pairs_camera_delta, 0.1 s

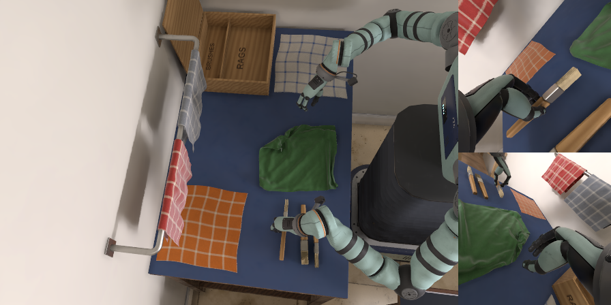R 264 -155 1400, 3 53 85, -87 44 -24, 18, tips 13 24 105, 18 55 105, 4 55 105. L 168 234 1317, 9 38 92, 99 8 -13, 8, tips 13 -26 104, 17 -47 106, 3 -48 105. Base. Camera 1364, -9 -38 -92

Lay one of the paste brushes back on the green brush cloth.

R: position x=-12 y=-8 z=+7 rotation rx=-2.1 ry=+0.2 rz=-0.9 grip=+1 thumb thumb_x=+0 thumb_y=+0 thumb_z=+0 index index_x=-1 index_y=+0 index_z=+0 middle middle_x=+0 middle_y=+0 middle_z=+0 | L: position x=+4 y=-26 z=+4 rotation rx=+0.0 ry=+0.1 rz=+0.0 grip=-8 thumb thumb_x=+1 thumb_y=-13 thumb_z=-4 index index_x=+0 index_y=+9 index_z=-3 middle middle_x=+0 middle_y=+4 middle_z=-2 | base forward=+0 left=+0 turn_left=+0.0
